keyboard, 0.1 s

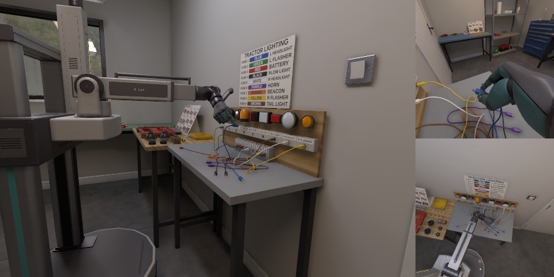R 122 90 953, 60 76 -25, -34 -4 -94, 0, tips 16 39 121, 18 60 122, 7 33 70, -8 28 65, -17 31 57. Base. Camera 1074, 0 17 99, 100 -2 0

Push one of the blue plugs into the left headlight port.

> a1 r17 w6 q4 thumb 1 5 -4 index 2 -6 -3
